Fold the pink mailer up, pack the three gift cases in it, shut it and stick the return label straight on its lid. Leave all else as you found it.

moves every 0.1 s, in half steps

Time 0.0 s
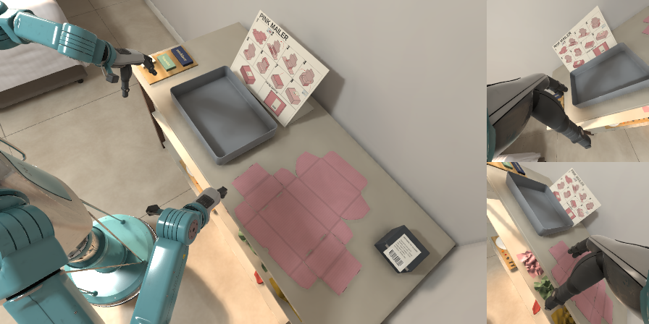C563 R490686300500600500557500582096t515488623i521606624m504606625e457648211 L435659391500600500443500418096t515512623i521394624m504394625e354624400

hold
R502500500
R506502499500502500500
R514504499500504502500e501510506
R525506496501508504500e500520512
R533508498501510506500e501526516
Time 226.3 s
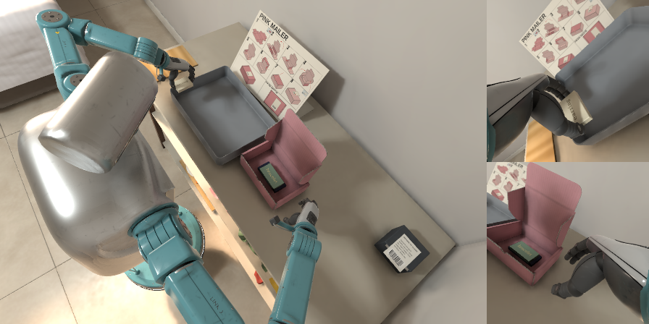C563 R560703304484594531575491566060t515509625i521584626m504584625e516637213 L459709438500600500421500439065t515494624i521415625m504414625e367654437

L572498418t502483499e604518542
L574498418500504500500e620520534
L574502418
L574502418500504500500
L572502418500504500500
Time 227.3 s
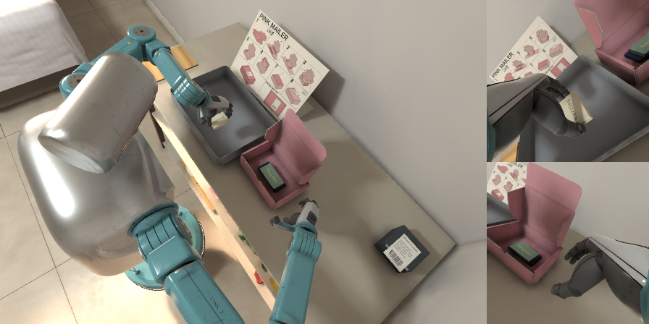C563 R560703304484594531575491566060t515509625i521584626m504584625e517637213 L497709395500600500417500444064t516494624i521415626m504414625e431664439

L572502418e600508441
L572502418e593506436
L570502417500502500500e586504430
L570504417e579504425
L570504417e571502422
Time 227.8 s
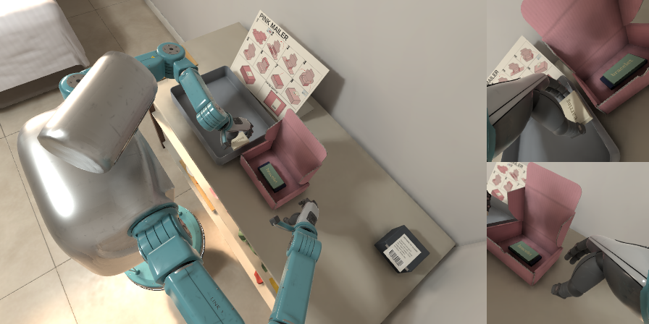C563 R560703304483594531575491566060t515509625i521584626m504584625e517637213 L515710375500600500416500445064t516494624i521415626m504414625e456666421

L569504415e566502417
L569504415498502498500e559500413
L571504426e548498415
L574504442e539494422
L578506465t500483499m499505500
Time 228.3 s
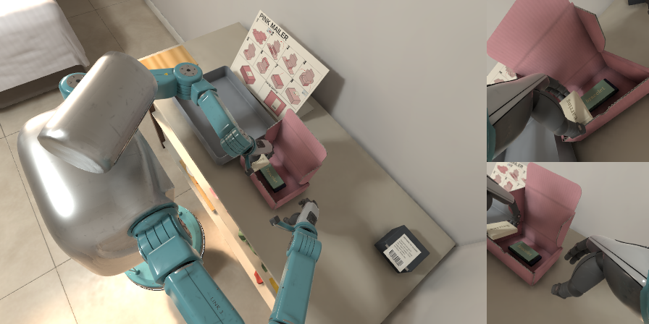C563 R560703304484594531575491566060t515509625i521584626m504584625e517637213 L535711353500600500416500446064t516494624i521415626m504414625e471665399

L583510489
L573520503500500498500
L552538507
L530552505
L513560505
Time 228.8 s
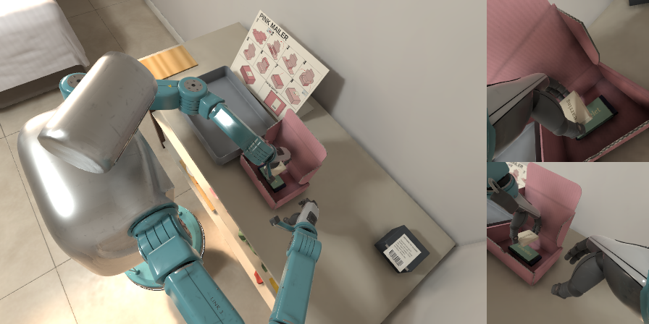C563 R560703304484594531575491566060t515509625i521584626m504584625e517637213 L551719351500600500416500446065t515494624i521415626m503414625e474667387

L504558503
L502550502
L500534502
hold
Lt500492500i500505500m500503500
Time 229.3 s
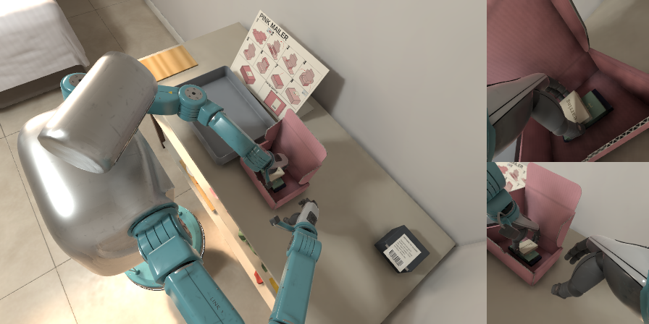C563 R560703304483594531575491566060t515509625i521584626m504584625e517637213 L551729352500600500416500446065t515494624i521415626m503414625e473673385

Lt501500500i500501500m500501500
Lt500501500i500499500m500499500
Lt500501500i500498500m500498500
Lt500501500i500497500m500497500
Lt500502500i500497500m500497500
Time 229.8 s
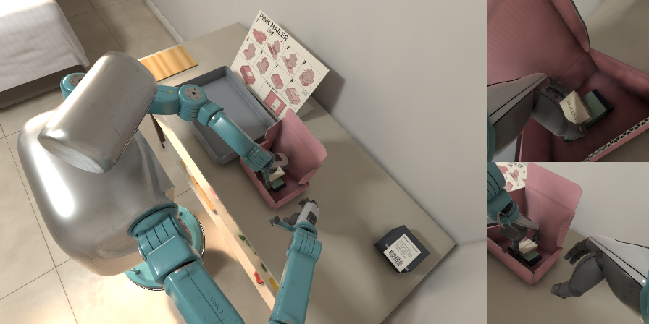C563 R560703304483594531575491566060t515509625i521584626m504584625e517637213 L551729352500600500416500446070t516497624i521412626m503411626e473673385

Lt500507500i500493500m500493500
Lt500505500
Lm501495500
hold
hold
hold
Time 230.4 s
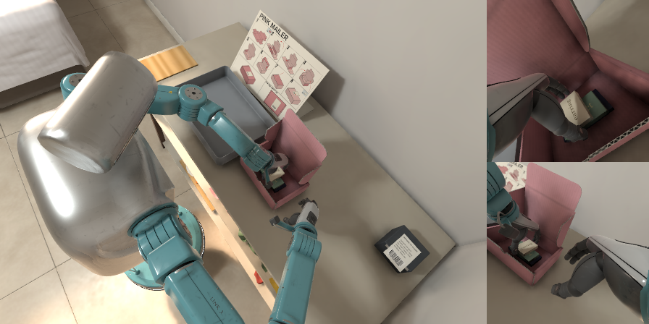C563 R560703304483594531575491566060t515509625i521584626m504584625e517637213 L551729352500600500416500446082t515502624i521405626m504405626e473673385

R521510506502488502500t500495500i500506500m500505500 L500464500t500499500m500501500e504476509
R541520510503476507500t500489500i500511500m500511500 L498426498498500498500t500496500i500502500m500502500e507458518
R549526511504470509500t500487500i500512500m500512500 L492404488496500491500t500491500i500508500m500508500
R547526511504470509500i500508499 L485402481490500486500t500487500i500511500m500512500
R544526514503468507500m500504500 L484400479487502481500t500488500i500511500m500512500e497454536
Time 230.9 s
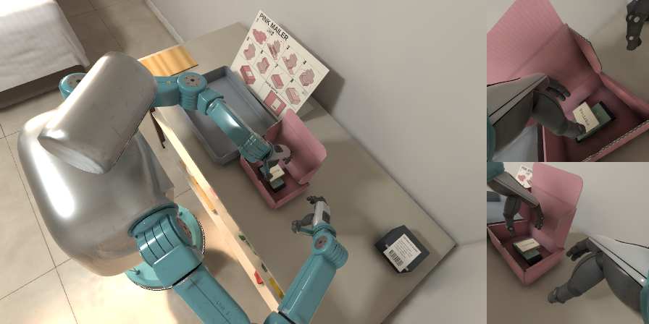C563 R570708307471591529559493580085t515496625i521596626m504596625e521668218 L549709349508600495416505446063t516492624i521414626m504414626e474665391

R546528517503468507500 L486400479488502479500t500488500i500511500m500512500e498438534
R546528515503470507500 L495400481487502481500t499489500i500511500m500512500e497426526
R546526513503470507500 L509404485489502484500t499490500i500512500m500513500e497422514
R546524515503470507500 L526404491488502486500t500491500i500511500m500506500e498428502
R545526520501472508500 L539406497490502486500t500496500i500506500m500506500e497434493
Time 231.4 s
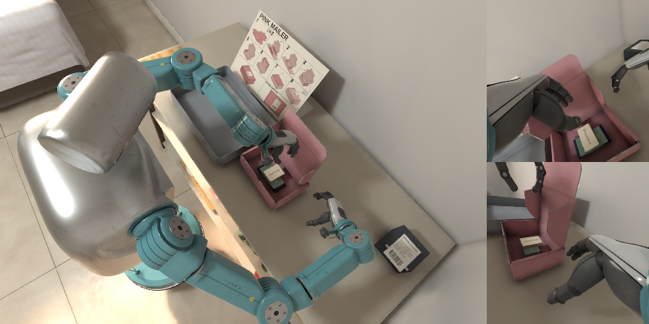C563 R580714310458588523537493593087t515496625i521597625m504597625e532683241 L551685345523596486416512447034t515478624i521429626m504429626e473647396

R538524536497478508500 L549406501490502486500t500497500i500504500e496438487
R529520552491484506500 L552410504490502486500t500500499m500501500e495438481
R516518568486492508500 L555418508490502488500t500496499i500504499m500502499e496450477
R502516578482498507500 L558430515492502488500t500499500i500500499m500501500
R488518577482502507500 L566456530491502492500t500498500i500501499m500502499
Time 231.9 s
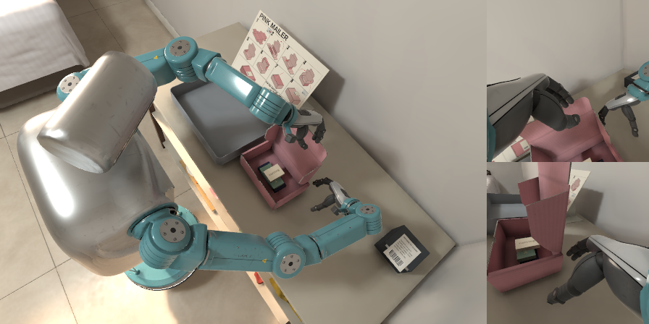C563 R585719324449585511525503597087t515496625i521597625m504597625e542678268 L565663346533592478417517447026t515474624i521435625m504433625e472633390

R479516567485502505500 L566478537493502495500t500495499i500503499m500503499
R484512542 L544492528497500495500t501491498i500506499m500504499
R495504515498500502500 Lm500503499
R500500500 Lt500503501i500496501m500498501
hold
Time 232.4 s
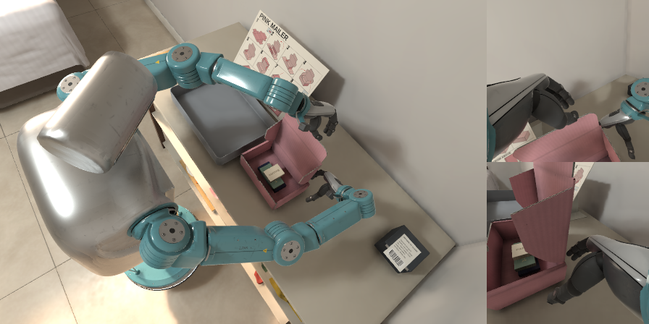C563 R582722334446584505525510596087t515496625i521597625m504597625e542678276 L574659351536590474417518447018t516469623i521437624m504435625e474635386

R500500500
hold
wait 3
R502500500
hold
hold
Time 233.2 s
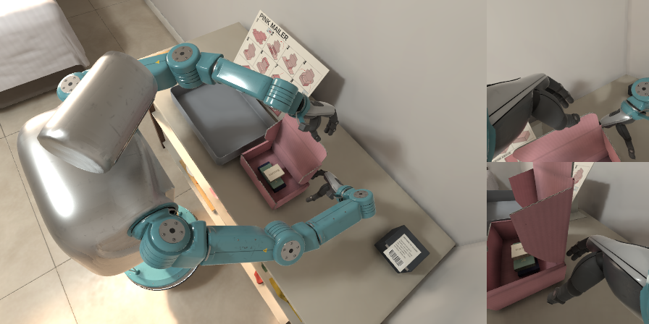C563 R583722334446584505525510596087t515496625i521597625m504597625e542677276 L574660351536590475417518447025t515473624i521433625m504433625e474635386

hold
R486506512 L498518498498502502500t500496500i500504500m500505500
R469512523498502498500 L497538495497502504500
R468512520 L496544497t500496500i500504500m500505500
R474506509 L496540497t500496500i500504500m500505500
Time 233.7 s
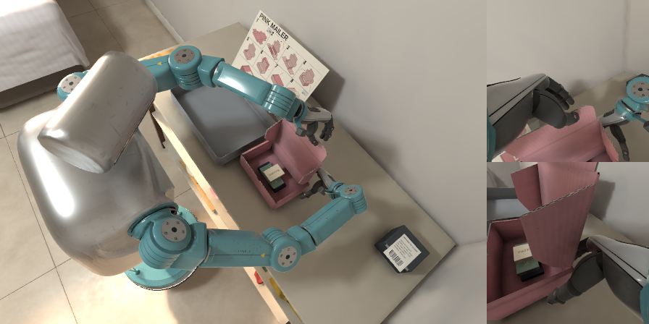C563 R577724337447585505526511596087t515496625i521597625m504597625e540682272 L574666351534590473417516447017t515469624i521437625m504438625e474638388

R485502503 L498534500i500504500m500505500
R494502501 L500528500t500497500i500504500m500505500e499508506
L500516500t500497500i500504500m500506500
Lt500497500i500504500m500506500
L500500500t500496500i500505500m500506499
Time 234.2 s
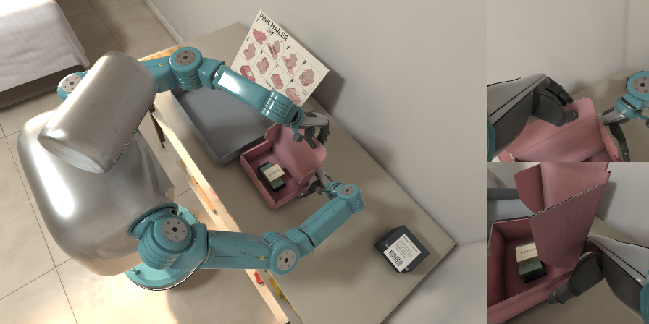C563 R576724337447585505526511596087t515496625i521597625m504597625e539684271 L574671351534590473417516447005t516465624i521443625m504446626e474640389

Li500505500
Lt499496500i500505500m500502500
L498500500500500498500t499500500i500501500m500501500
L493500495508500487500t500494498i500503498m500502499
L485504491517500477500t501489496i499506497m500505497
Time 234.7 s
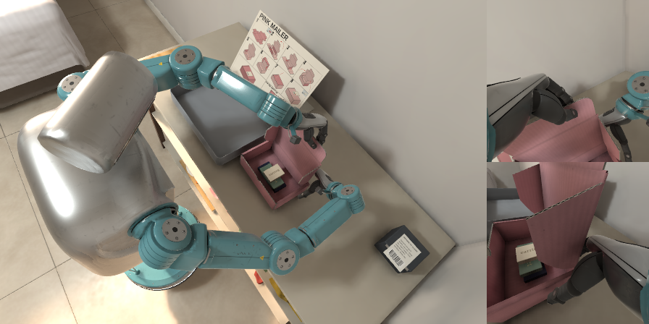C563 R576724337447585505526511596087t515496625i521597625m504597625e539684271 L573671350539589477418523448000t515462624i521447625m504448626e474640390

L480506488520500469500t502485495i499508496m500506497
L478508488520500469500t501487495
L476510485520500469500t501487495i499509496m501506497e496528520
L476514485520500469500e499546516
L476516485520500469500e500552510
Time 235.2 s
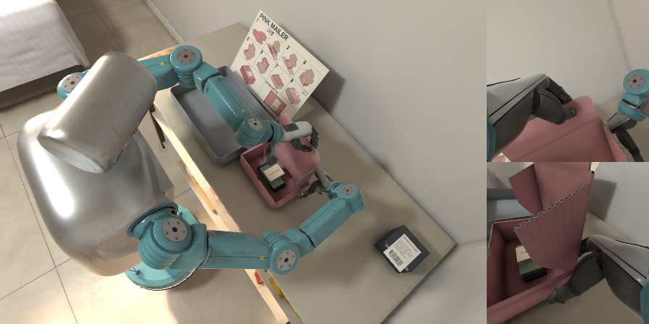C563 R576724337447585505526511596087t515496625i521597625m504597625e539684271 L568672347561578491427552454000t516460623i520446625m504449625e473645396

L478520486520500469500i500511496e501554504
L478526486520500469500e500558502
L478532486520500469500t500490497m500507497e501564496
R502500500 L482538487520498469500e498568491
L486542487520498469500e496570487
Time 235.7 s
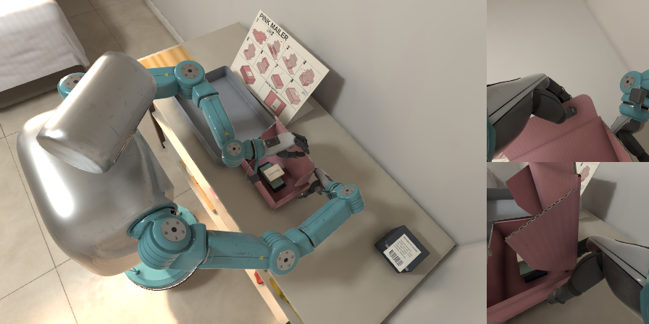C563 R576724337447585505526511596087t515496625i521597625m504597625e539684271 L562675344584554504450580467000t517458623i522444626m504448626e472659397

Ri500500501 L490548490522500471500t500490496i498512495m500507496e492570486
L493554493522500471500e491570484
L497554495520498471500e489568482
Ri500499500 L498550498520498471500e488566479
L500546500520498469500t501489496i500510497m501509496e486560477
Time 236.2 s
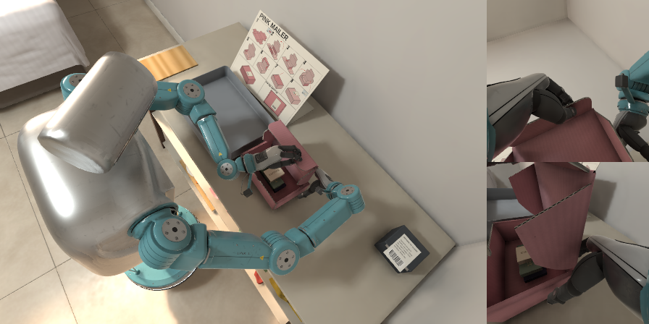C563 R576724337447585505526511596087t515496625i521597626m504597625e539684271 L559684342596527512475595483000t516459623i520446625m503445626e470676393

L502544500522498469500e485556473
L506542503522498469500e483552468
L508540503519500473500t502487495i500507497e486546465
L506528503511500484500
hold
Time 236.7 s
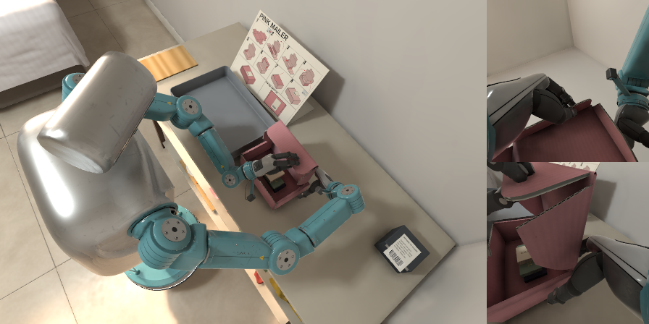C563 R576724337447585505526511596087t515496625i521597626m504597625e539684271 L560689342599502514498600498000t515460623i521447625m504444627e467687386

hold
L504498503493498517500t502489496i499505498m501508497e493506515
L504484503484500530500t501496499i500502499m500503499e489508528
L506476503480500533500t500501500i500499500m500499500e485512528
L506474503480500533500i500499500m500498500e489512518
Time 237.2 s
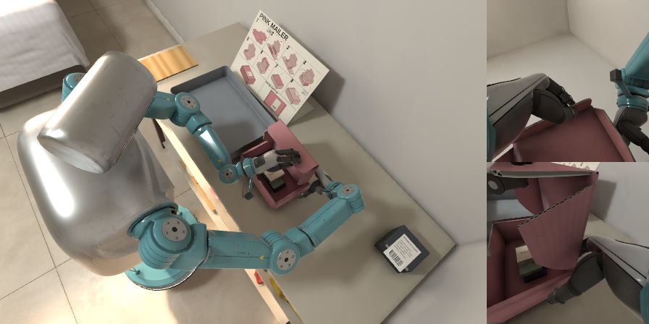C563 R576724337447585505526511596087t515496625i521597626m504597625e539684271 L560686342597521513481597487002t515461624i522445625m504443627e465689390

L508472503480500533500t500502500i500498500m500498500e494502513
L507470505480500531500t500503500i500498500m500497500e502488511
L508468503482500531500t500506500i500494499m500493499e512472510
L508468503482500531500t500512501i500487500m500489499e518458511
L502464500480500531500t500517501i500482499m500487499e522448512
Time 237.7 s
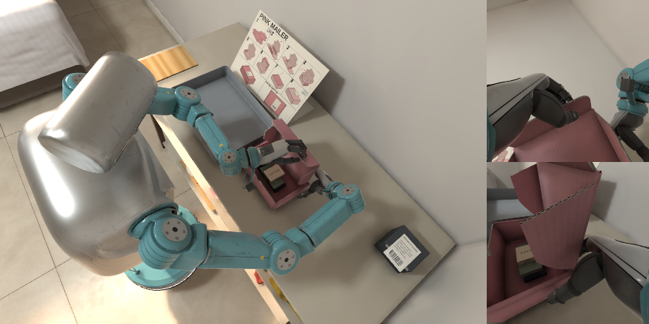C563 R576724337447585505526511596087t515496625i521597626m504597625e539684271 L561679343587549507455584471020t515470624i522436625m504434626e466684393

L494460497480500531500t500520500i500481500m500486499e521442510
L491458494482500531500t500520500i500483500m500485499e519440508
L494456497480502529500i500488501m500487500e517436507
L509460506481502527500t500507500e514436511
L527462519482504523500e512436512
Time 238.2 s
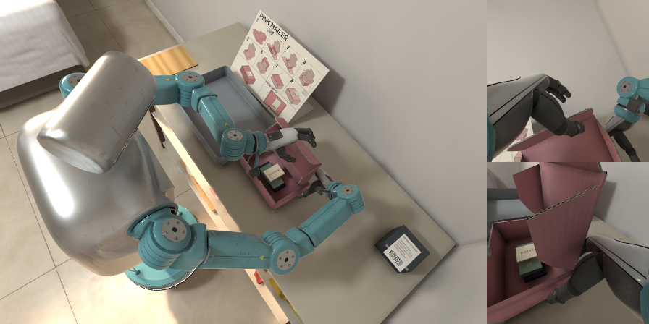C563 R576724337447585505526511596087t515496625i521597626m504597625e539683271 L561669342571570495435564459062t515491624i522415626m504415626e471668395

L540462526480504521500e508432514
L543464530480504521500e504428513
L538478525483504517500e501440508
L529494520486504512500e499460506
L516502511e499482504
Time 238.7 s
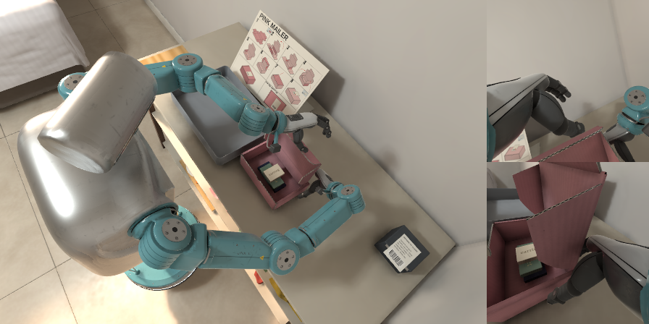C563 R576724337447585505526511596087t515496625i521597626m504597625e539684271 L570663348560578481425547453062t515492624i522414626m504415626e472653398

hold
L500500502
hold
hold
hold
L498512500
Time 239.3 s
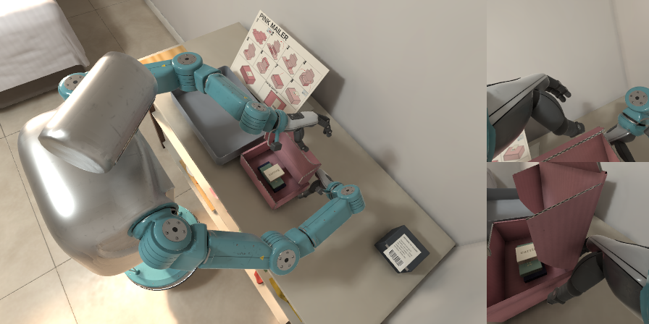C563 R576724337447585505526511596087t515496625i521597626m504597625e539684271 L570664348560577481425547453062t515492624i522414626m504415626e472652398

L496522499500498502500e497498504
L492526497500498500500e497494506
L489520494500500498500e497494508
L485522491501502496500e496496509
L482524489501502496500e496502509
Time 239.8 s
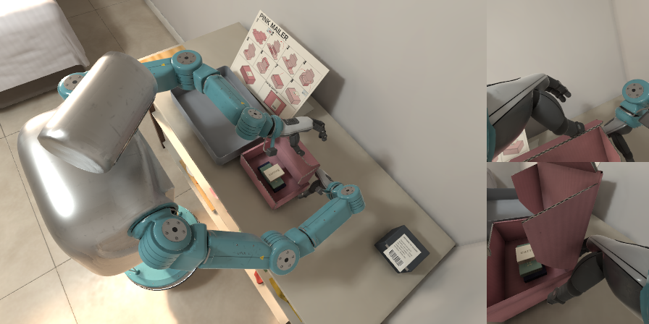C563 R576724337447585505526511596087t515496625i521597626m504597625e539684271 L568669347561577482426548453062t515491624i522414626m504415626e472651400

L478526486501502494500t500501500
L476530485501500494500
L476530485501500496500
L475532483503500496500
L475534483503500496500t499502500
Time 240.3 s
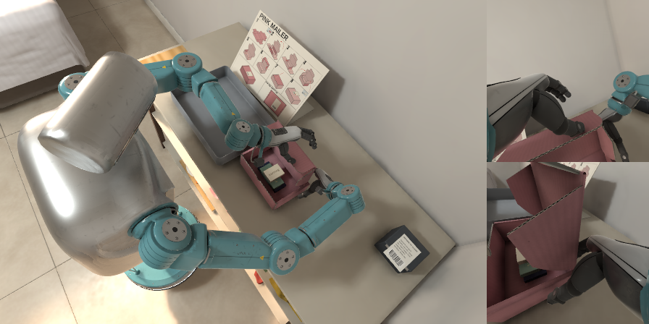C563 R576724337447585505526511596087t515496625i521597626m504597625e539684271 L561676344565574482428552454061t516490624i522414626m504415626e471656401

L477534483503500496500
L479534484503500496500t499503500
L479536484503500494500
L477536483e495542495
L478536486503500496500t499504500e493544495
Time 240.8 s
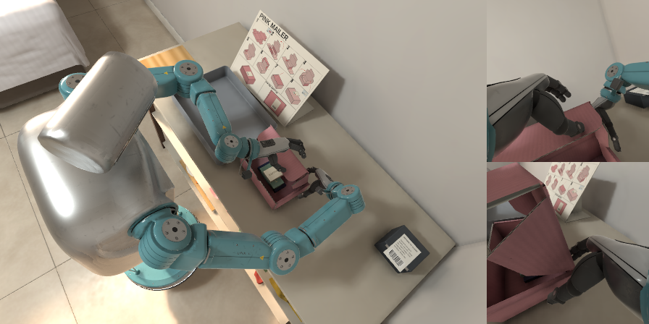C563 R576724337447585505526511596087t515496625i521597626m504597625e539684271 L556684340568572484430555455061t515490624i522414626m504415626e470664401

L480536486503500496500e493546493
L480536486503500496500e491550492
L487524492e493536495
L496510497502500498500
L502502500
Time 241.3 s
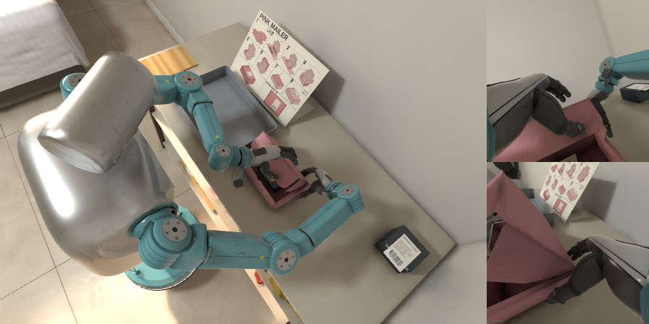C563 R576724337447585505526511596087t515496625i521597626m504597625e539684271 L551691337569571485431558456063t516493624i522414626m504415626e468673399

hold
hold
L504512503492500513500t498501500
L506524503483500527500
L507530505480500533500
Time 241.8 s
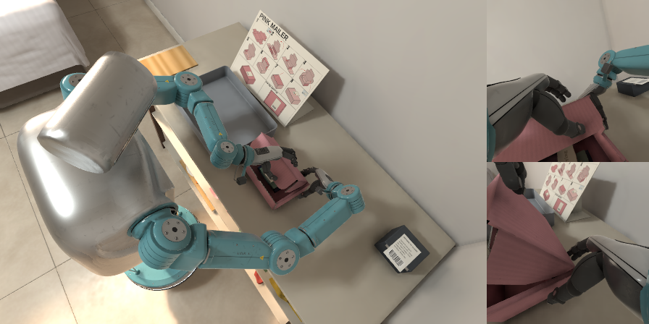C563 R576724337447585505526511596087t515496625i521597626m504597625e539684271 L551694337560577479425545452064t515493624i522414626m504415626e468674399

L508530503480500531500t498500500
L506530503483500525500e500498500
L504532501488500520500t498499500e502492502
L502536502t499498500
L498540500500500500500
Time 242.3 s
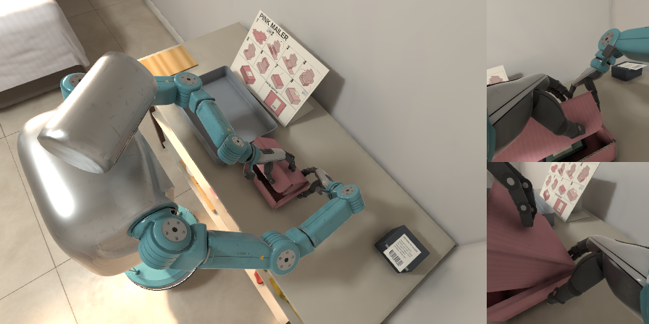C563 R576724337447585505526511596087t515496625i521598625m504597625e539684271 L552703337546584470418526448065t515494624i522414626m504415626e468674399

L496542499505500493500t499497500e494520499
L496540497508500489500e494520497
L496538497508500487500t498496500
L496536497508500487500t499497500m501501500e487536492
Ri500498500 L496534499t500494500i499502499m500503499e485540491
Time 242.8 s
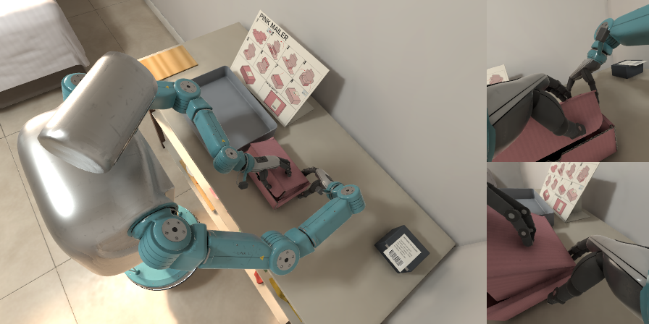C563 R576724337447585505526511596087t515496625i521599625m504597625e539684271 L550711336552581474421535450066t515495624i522414626m504414626e466681398

L496530499t500492500i499503499e487534492
Ri500497500 L498522500
Li500501500
Ri501497501
hold
Ri501496501
L498504502497498504500t500493500
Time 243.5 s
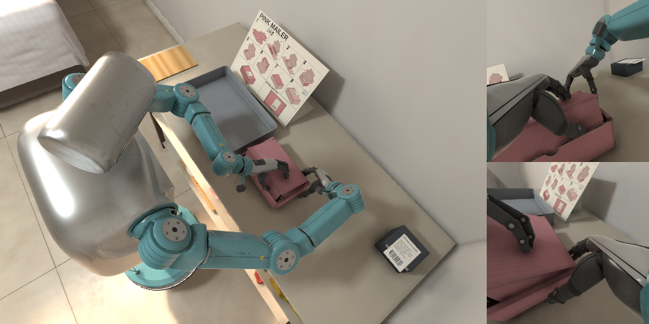C563 R576724337447585505526511596087t515496625i521599625m504597625e539684271 L550715336554581475421537451064t515494624i521417625m505413625e465685397

L487502495495498507500t500494500i500499500
L479504492497500506500m499504500
L477512490503500496500t500498500i500498500
Ri500501500 L478522488506500489500t500499500m500505500e482538489
Ri500502500 L480526486506500487500t500500501i500498500e475552483
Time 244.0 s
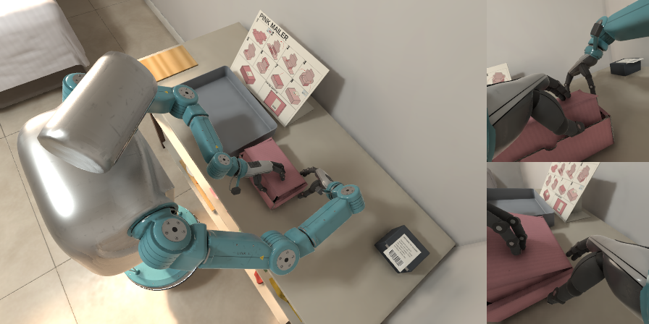C563 R576724337447585505526511596086t515496625i522595626m504597625e539684271 L545716334555580476422539451060t516488624i521416625m504411625e463688397

L482534487506500491500t499504500m500505500e475550481
L488540488e479542482
L494546491e481536482
L499548494m499504500e483532483
L503546496t497520503i500499500e486526485
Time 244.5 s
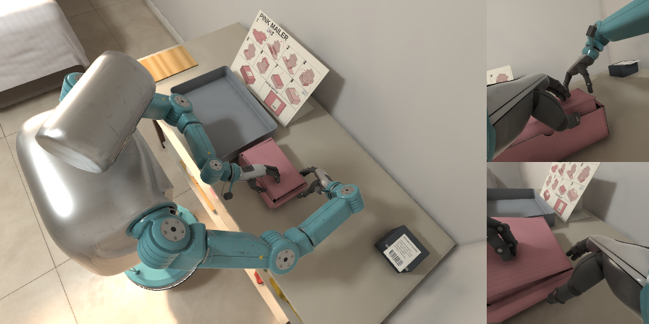C563 R575724337447585505526511596087t515496625i522597626m504597625e539684271 L542719332559577477424544452042t519471621i521414625m505413625e458697394

hold
hold
hold
L507526497
L508516499
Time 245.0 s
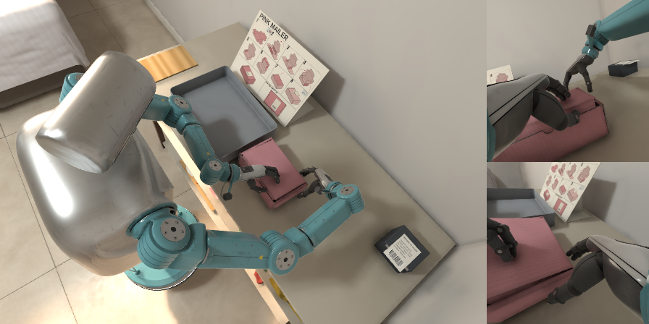C563 R576724337447585505526511596087t515496625i522597626m504597625e539684271 L542719332559577477424544452041t519469620i521414625m504412625e457698394

L510506500
L512500500
L516494503499498504500t496518503i500503500m500502500
L515492505t496519502
L511494504499500504500t497524500i500497500m500496500
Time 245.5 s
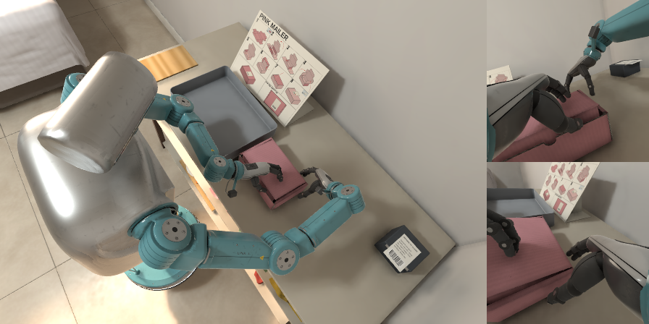C563 R576724337447585505526511596087t515496625i522597626m504597625e539684271 L544716333557579477423541451054t516485624i521416625m504416625e459696394

L502496498497500504500t497529498i500490500m500489500
L493500495t498531496i500487500m500487500
L487506492500500502500t498526495
L486504489500500502500t500502500i500496500
L486506489498500502500t501490502e498502498
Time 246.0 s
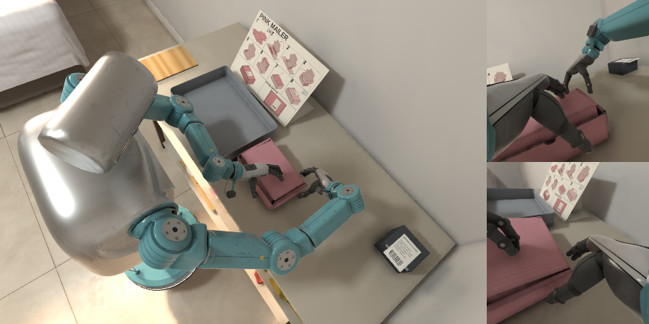C563 R576724337447585505526511596087t515496625i522597626m504597625e539684271 L542717331554580476422538451096t514515622i521403625m504403625e459696394

L487510492t501487503
L491518494
L493524495
L494528497
L494528499500500502500
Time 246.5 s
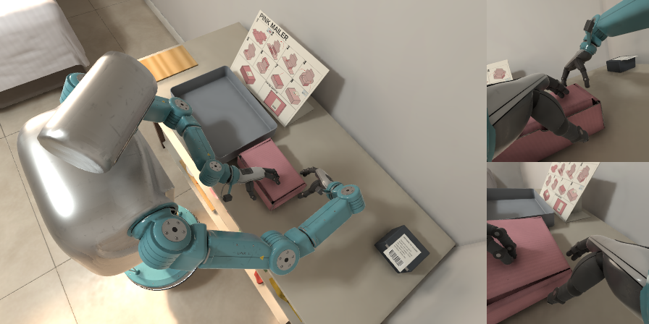C563 R576724337447585505526511596087t515496625i522597626m504597625e539684271 L540722330555580475422538450088t515504624i521403625m504401625e457699393

L496526499
L500516500
L500508500m500503500
hold
Lm499504500
hold
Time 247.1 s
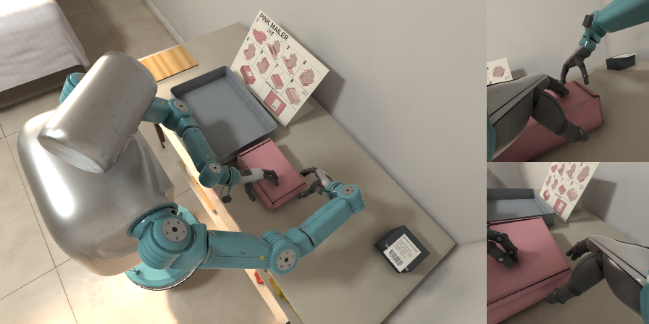C563 R576724337447585505526511596087t515496625i522597626m504597625e539684271 L540724330555580475422538450088t515504624i521403625m505400625e456700392

Lm499505501
Lm498506501
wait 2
R517482487t500505500i499495500m500495500 L500476502t500493500i500506500m499507500e509486506
R531464473t500510500i499490500m500489500 L499450508t500487500i500512500m500512500e516476515
R535460464503504494500t500511500i500489500m500488500 L498438522501506504500t500487500i500512500m500512500
R530470461506510487500t500510500i500490500m500488500 L497448538505514507500t500487500i500512500m500512500
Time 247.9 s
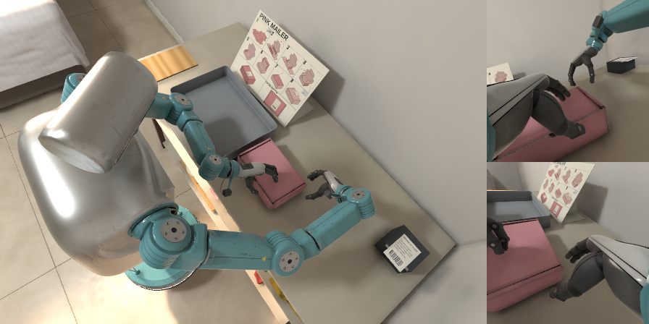C563 R582718332450586507528508596067t515505625i521587626m504587625e541680270 L539715333552582475420536453064t515492624i521414625m504413625e458696396

R528478458508518479500t500510500i500489500m500488500 L497460560508524512500t500488500i500512500m500512500
R526484458509522475500t500510500i500489500m500488500 L496472577509530516500t500488500i500512500m500512500e479444592
R524488458511524474500t500509500i500489500m500488500 L495476584509534516500t500490500i500512500m500512500e472434597
R522488457511524474500t500509500m500495500 L495476584509536516500t500491500i500512500m500512500
R522490455511524474500t500510500i500494500m500495500e470502417 L495476584511536516500t500491500i500512500m500512500
